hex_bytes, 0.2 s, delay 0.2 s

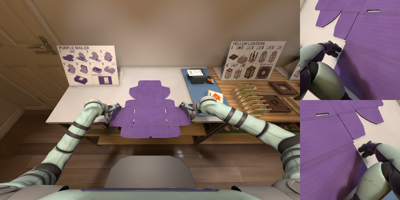R 240 592 323, 1 98 -18, -34 17 92, 81, tips 13 -31 89, 18 110 90, 3 110 92. L -238 594 317, -9 99 -13, -36 -15 -92, 81, tips 13 31 89, 18 -110 90, 4 -110 91. Base. Head 0 49. Camera 1411, 0 80 60, 100 0 0

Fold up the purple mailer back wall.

8087F77427FC8FA7DF00080080080080080080080080080083082476686875B882000800800800800800800800800800800800800800800
